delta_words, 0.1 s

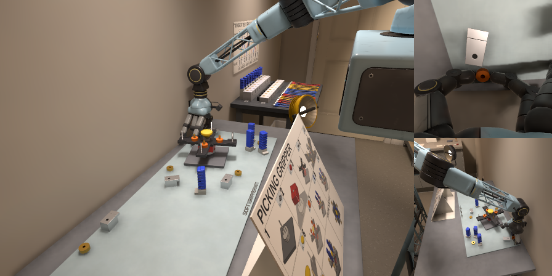R -41 493 1098, 0 100 0, -51 0 -86, 27, tips 0 -27 157, 30 125 157, 0 24 160, -30 125 157. Camera 505, -2 43 90, 100 4 0

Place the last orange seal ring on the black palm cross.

R down 2 close 6t500502501i500500500m500496500r500499500
